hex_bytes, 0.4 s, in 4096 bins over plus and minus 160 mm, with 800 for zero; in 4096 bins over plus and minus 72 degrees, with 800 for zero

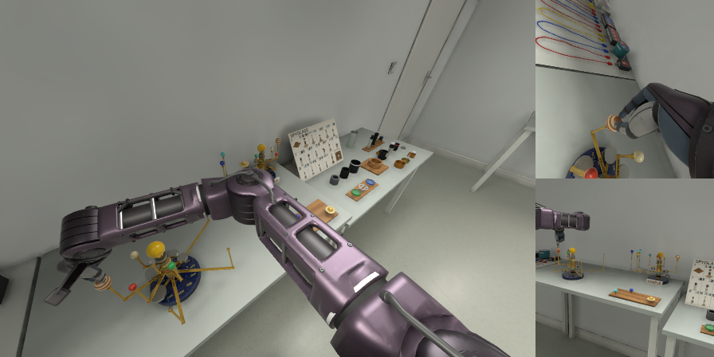R -378 424 174, 0 100 0, -99 0 16, 1, tips 13 29 104, 13 50 106, 5 37 62, -8 34 55, -18 33 50. Base. Camera 637, 0 63 78, 100 0 0

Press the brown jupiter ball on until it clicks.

800801810800800800FC4800800800800800800800800800800800800800800800800800800
